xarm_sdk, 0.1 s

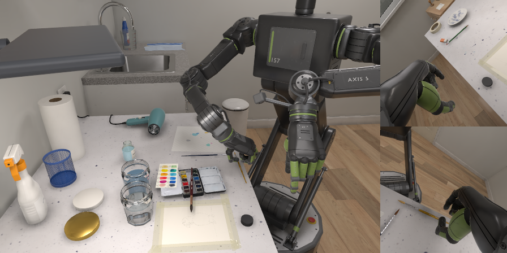R 392 15 31, -11 -3 -99, -67 74 5, 8, tips 18 30 106, 18 64 108, 6 43 74, -10 40 66, -21 39 60. L 523 224 155, -1 0 -100, -84 -54 1, 38, tips 15 -11 124, 15 -83 126, 6 -44 74, -10 -40 66, -21 -39 59. Camera 1053 384 565, -65 -60 -47, -67 74 -2
right.set_servo_cartesian([392.1, 14.8, 31.1, 177.0, -6.1, -137.7])
right.set_gripper_position(74)
right.move_thumb(17.6, 30.2, 106.3)
right.move_index(17.6, 63.9, 107.7)
right.move_middle(6.3, 43.2, 74.2)
right.move_ring(-10.0, 40.3, 66.1)
right.move_little(-21.5, 39.2, 59.9)
left.set_servo_cartesian([522.6, 224.2, 155.3, 179.7, 0.1, -57.4])
left.set_gripper_position(334)
left.move_thumb(14.9, -10.6, 124.3)
left.move_index(14.8, -83.2, 125.7)
left.move_middle(6.1, -43.5, 74.4)
left.move_ring(-9.5, -40.4, 66.2)
left.move_little(-21.4, -39.3, 59.3)

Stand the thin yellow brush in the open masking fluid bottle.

right.set_servo_cartesian([391.5, 15.3, 23.9, 179.9, -6.4, -134.2])
right.move_thumb(17.6, 30.0, 106.4)
right.move_index(17.2, 64.0, 107.7)
right.move_middle(6.2, 43.2, 74.3)
right.move_little(-21.2, 39.3, 59.9)
left.set_servo_cartesian([522.6, 224.0, 155.3, 179.7, 0.2, -57.4])
left.set_gripper_position(336)
left.move_thumb(14.8, -10.2, 124.3)
left.move_index(14.8, -83.1, 125.7)
left.move_middle(6.6, -43.4, 74.4)
left.move_ring(-9.6, -40.4, 65.6)
left.move_little(-21.0, -39.1, 59.3)
